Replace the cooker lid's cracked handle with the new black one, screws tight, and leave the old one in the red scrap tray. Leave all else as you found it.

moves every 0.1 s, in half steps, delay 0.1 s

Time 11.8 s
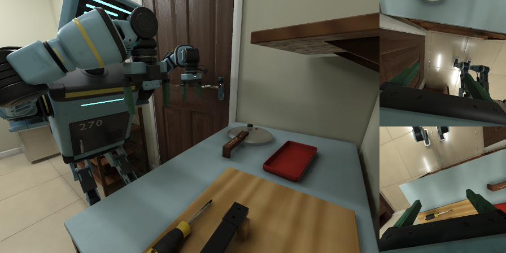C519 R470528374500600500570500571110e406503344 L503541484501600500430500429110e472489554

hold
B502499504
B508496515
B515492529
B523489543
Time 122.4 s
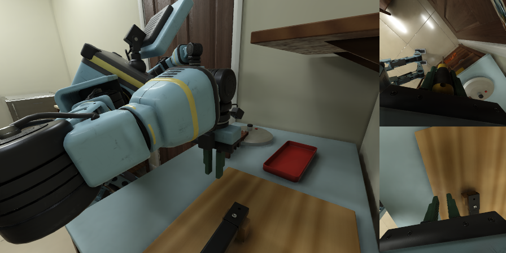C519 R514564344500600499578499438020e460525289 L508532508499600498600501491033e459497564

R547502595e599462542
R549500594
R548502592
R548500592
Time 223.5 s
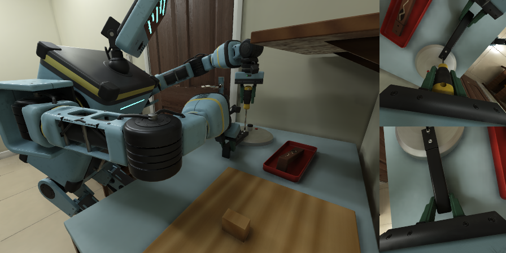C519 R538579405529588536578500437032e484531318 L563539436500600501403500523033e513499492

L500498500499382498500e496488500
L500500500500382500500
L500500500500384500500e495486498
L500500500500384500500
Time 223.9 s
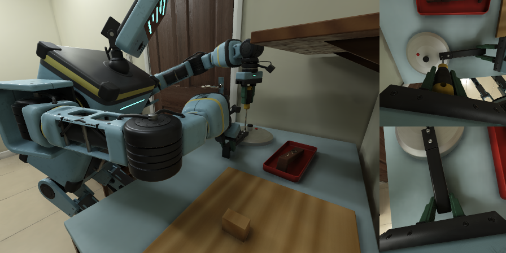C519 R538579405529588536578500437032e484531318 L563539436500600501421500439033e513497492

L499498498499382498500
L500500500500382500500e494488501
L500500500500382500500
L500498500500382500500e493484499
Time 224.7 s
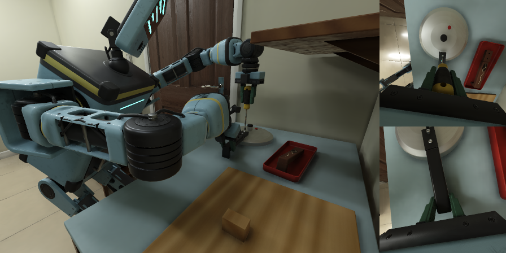C519 R538579405529588536578500437032e484531318 L563539436500600499575500434033e510491492

L500502500500390500500
L500508500500432500500
L500516500500476500500
L499512503
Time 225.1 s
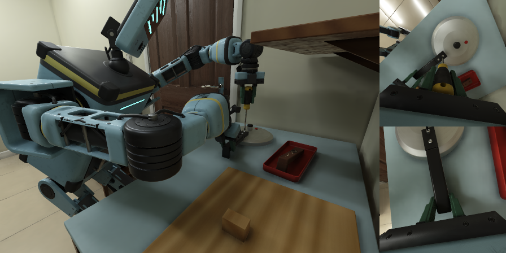C519 R538579405529588536578500437032e484531318 L563539436500600499600500501033e509489491

hold
L500506500
hold
L500506500500510500500
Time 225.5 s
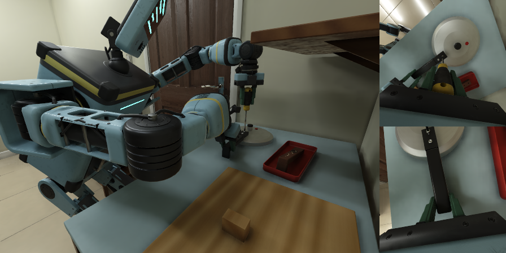C519 R538579405529588536578500437032e484531318 L563540436501600499600499503033e509489491

L500506500500550500500e504506503
L500506500500594500500
L500506500499614503500e508518503
L502506499499618503500
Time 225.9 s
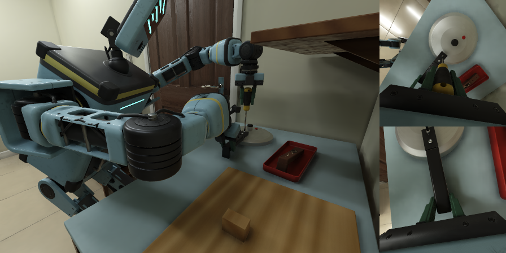C519 R538579405529588536578500437032e484531318 L563540436501600500595499468033e510490492

L502506499498620501500e506516504
L500506500498620501500
L502506499498620501500
L502506499498620501500e506516504
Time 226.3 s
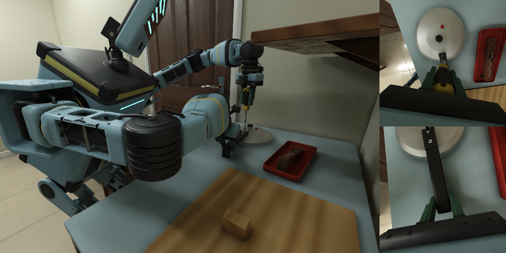C519 R538579405529588536578500437032e484531318 L563540436499600500536501407033e511493492

L502506499498620501500
L501506497497620499500e505516506
L501506497498620501500
L501506497496620502500e504512504
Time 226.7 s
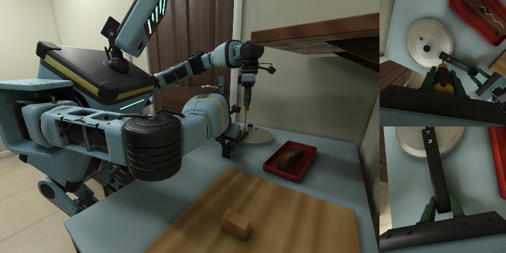C519 R538579405529588536578500437032e484531318 L563540436499600502460501408033e512496492

L501506497496620502500
L501506497496620502500
L501506497496620502500e504516507
L501506497496620502500
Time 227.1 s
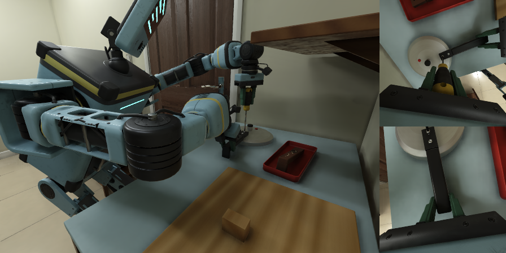C519 R538579405529588536578500437032e484531318 L563540436500600503401501484033e513499492

L501506497496620502500e503510505
L501506497496620502500
L498506496496620502500
L498506496498620501500e503510505
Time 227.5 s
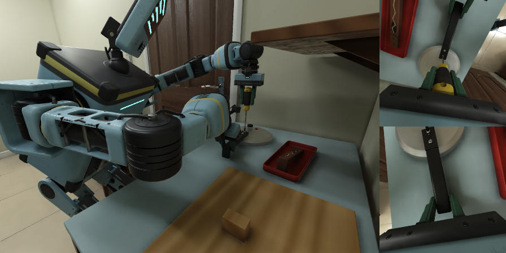C519 R538579405529588536578500437032e484531318 L563540437501600502425500566033e514501493

L501506497499620503500
L501504497497612504500
L499496498497570504500
L499488498498518501500
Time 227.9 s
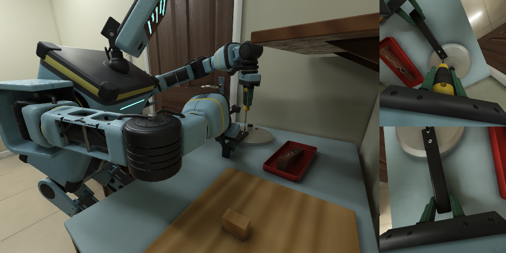C519 R538579405529588536578500437032e484531318 L563541436502600501501499600033e514503493

L499488498498456501500e496486497
L500494500498408501500e495482498
L500498500500388500500
L500500500502384499500
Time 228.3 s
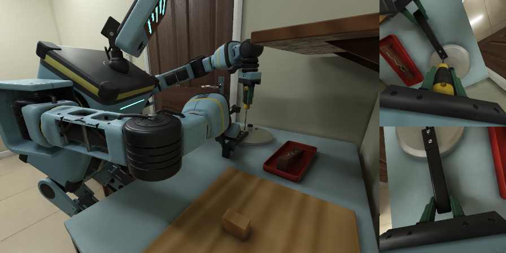C519 R538579405529588536578500437032e484531318 L563539436501600500477500597033e514501493

L500498500500382500500e496490500
L498500501499382498500
L499500503502382499500
L501500502500384500500e496488497
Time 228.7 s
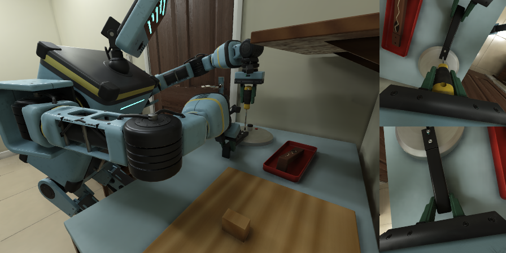C519 R538579405529588536578500437032e484531318 L563539436501600500410500544033e513499493

L500500500500384500500
L500498500500382500500
L500500500500382500500e496488497
L500500500500382500500
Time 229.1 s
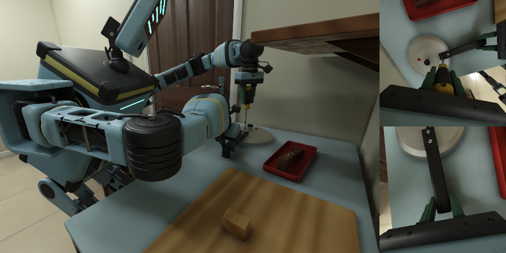C519 R538579405529588536578500437032e484531318 L563539436500600501409500458033e513498492

L500498500499382498500e494486501
L500500500499384498500
L500500500500384500500e495486498
L500500500500382500500
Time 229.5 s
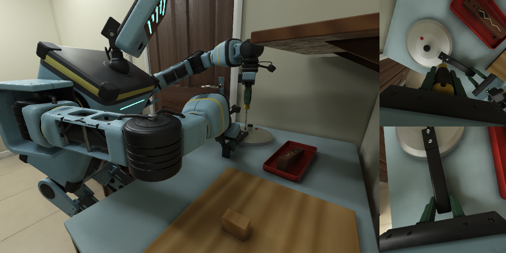C519 R538579405529588536578500437032e484531318 L563539436500600500475500403033e512495492

L500498500500382500500
L500498500500382500500e494484496
L500500500500382500500
L500500500499384498500e492480497
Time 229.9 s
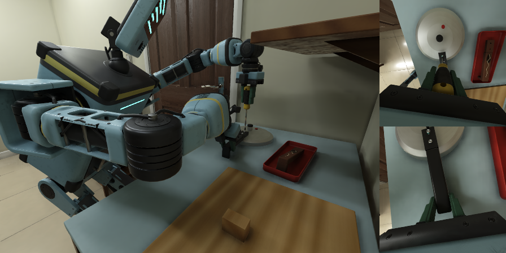C519 R538579405529588536578500437032e484531318 L563539436499600499559500419033e511492491

L500500500500384500500
L500500500500390500500
L500508500502432499500
L500516500500476500500
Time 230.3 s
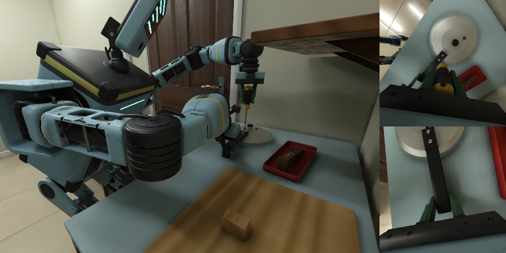C519 R538579405529588536578500437032e484531318 L563539436500600499600500492033e509489491

L500512500500496500500
L500508500
L500506500
hold
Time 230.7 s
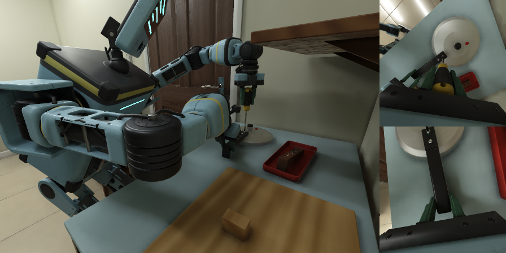C519 R538579405529588536578500437032e484531318 L563540436500600499600500503033e509489491

L500506500500508500500
L500506500500550500500
L500506500498594501500
L501506502498614501500e508518507
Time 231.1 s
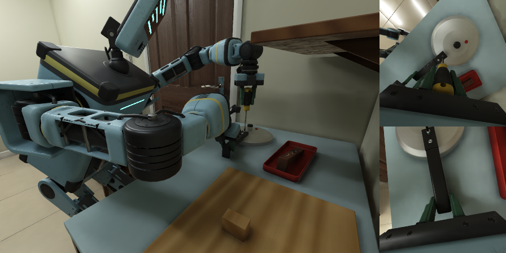C519 R538579405529588536578500437032e484531318 L563540436501600500599499488033e510490491

L500506500498620501500
L502506499500620500500
L502506499500620500500e507514501
L502506499498620501500
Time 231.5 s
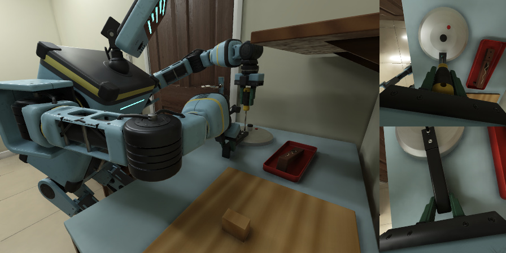C519 R538579405529588536578500437032e484531318 L563541436500600500555500417033e511494492

L502506499498620501500
L502506499498620501500e506518504
L502506499496620502500
L501506497496620502500e503512505
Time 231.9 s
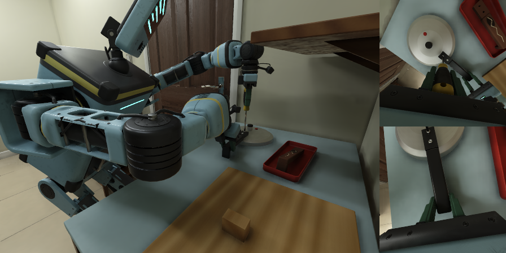C519 R538579405529588536578500437032e484531318 L563541436499600501481501402033e512496492

L501506497496620502500
L501506497498620501500
L501506497496620502500e503510505
L501506497496620502500
